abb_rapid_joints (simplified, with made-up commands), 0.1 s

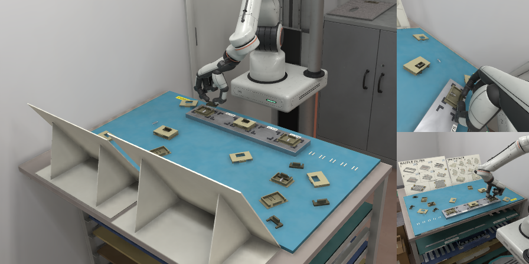R joints -23 0 130 -61 80 111, 447 16 66, 5 0 -100, 3 -100 0, 7, tips 25 46 155, 26 85 157, 9 64 89, -14 61 79, -31 59 72. Torso joints 427. Base. Camera 1700 1137 904, -63 -60 -50, -66 75 -7
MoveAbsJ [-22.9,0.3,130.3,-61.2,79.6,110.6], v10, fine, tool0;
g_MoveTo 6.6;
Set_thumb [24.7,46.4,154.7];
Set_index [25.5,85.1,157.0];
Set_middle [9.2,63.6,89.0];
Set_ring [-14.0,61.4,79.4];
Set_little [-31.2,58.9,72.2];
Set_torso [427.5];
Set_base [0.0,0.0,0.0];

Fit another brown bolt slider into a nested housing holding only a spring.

MoveAbsJ [-20.3,2.3,129.5,-61.3,80.7,112.5], v200, fine, tool0;
g_MoveTo 0.0;
Set_thumb [25.6,53.2,151.5];
Set_index [26.7,78.0,153.7];
Set_middle [9.2,63.9,89.7];
Set_ring [-14.2,61.7,79.1];
Set_little [-30.3,58.4,72.6];
Set_base [-0.1,0.0,0.0];
